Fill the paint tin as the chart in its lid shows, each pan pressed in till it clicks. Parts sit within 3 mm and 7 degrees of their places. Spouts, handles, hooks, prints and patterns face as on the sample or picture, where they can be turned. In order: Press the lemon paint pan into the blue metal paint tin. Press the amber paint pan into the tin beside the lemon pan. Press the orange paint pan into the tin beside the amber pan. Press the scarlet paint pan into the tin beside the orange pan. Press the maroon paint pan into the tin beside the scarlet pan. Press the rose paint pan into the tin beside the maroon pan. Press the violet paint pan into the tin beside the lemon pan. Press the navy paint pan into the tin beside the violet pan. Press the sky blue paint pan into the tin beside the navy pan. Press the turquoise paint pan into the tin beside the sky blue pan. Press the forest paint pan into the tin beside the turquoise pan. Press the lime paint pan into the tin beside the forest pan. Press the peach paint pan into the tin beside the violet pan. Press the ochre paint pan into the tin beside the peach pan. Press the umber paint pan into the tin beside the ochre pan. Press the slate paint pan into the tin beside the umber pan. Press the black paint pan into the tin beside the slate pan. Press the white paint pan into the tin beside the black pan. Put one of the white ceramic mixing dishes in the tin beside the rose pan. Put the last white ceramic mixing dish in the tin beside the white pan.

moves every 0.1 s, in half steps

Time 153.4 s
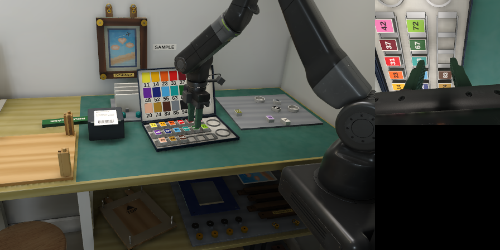C526 R515630518500600500545500411043e548499470

R593496582500476500500
R596498584502474500500
R598500585502476500500
R598500585500476500500
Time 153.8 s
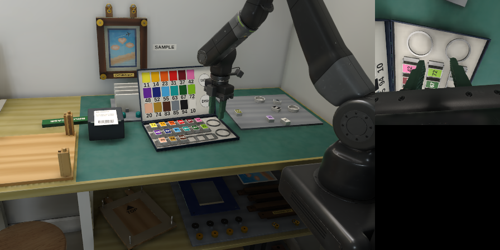C526 R536629537499600500561500421043e558499482

R598498585500476498500
R599498583502476498500
R596498584502474500500
R596498584500474500500
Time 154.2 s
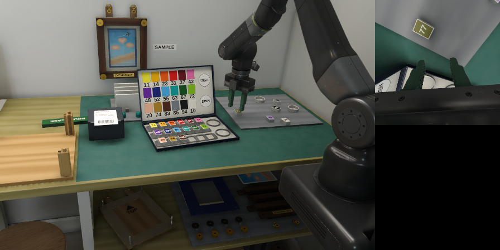C526 R557629556499600500575500434043e570502494

R598500585500476498500
R598500585500476498500
R596498584502476500500
R596498584502476500500
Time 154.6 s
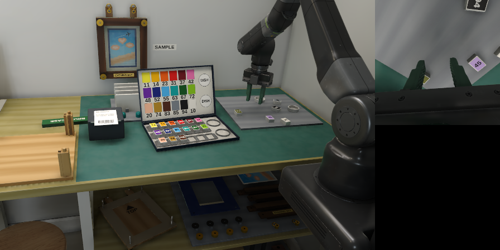C526 R579629576499600500586500449043e582508505

R596502584500474498500
R596506584500474498500
R593508582502476500500
R586510574502478500500
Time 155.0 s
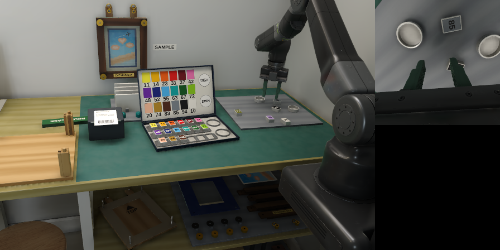C526 R597631592500600500593500464043e593519516

R571512560500482500500
R552510544500488498500
R529506527502492498500
R514502511
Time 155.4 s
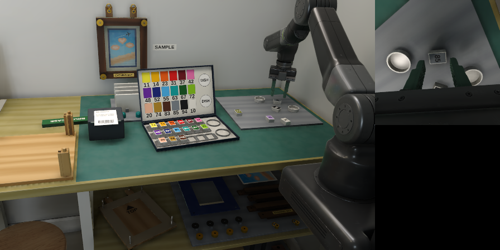C526 R609633603500600500597500474043e600528522

hold
hold
hold
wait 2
R497498497
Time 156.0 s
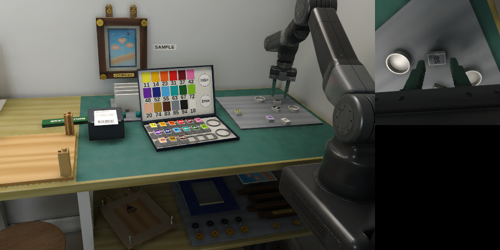C526 R610633603500600500597500474043e600529523

hold
hold
hold
R498506500
R498516500
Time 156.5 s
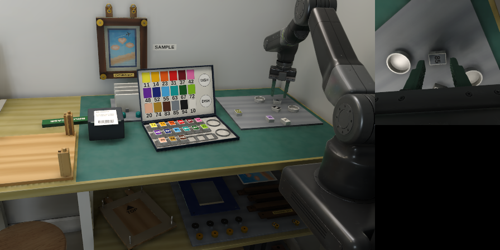C526 R609633603500600500597500474043e600529523

R498524498
R500524498500498500500
R500520498
R500512498500500500460
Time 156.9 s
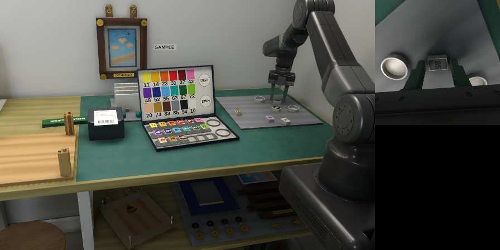C526 R609639603500600500597500475043e600532524

R500504498500500500460
R498500498500500500460
R498498498
R498498498500500500490
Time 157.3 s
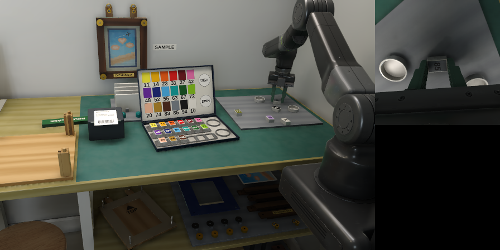C526 R609640603500600500597500475033e600533524

R500498498500500500490
R500496498500500500490
R500492498
R498486498
R495470495
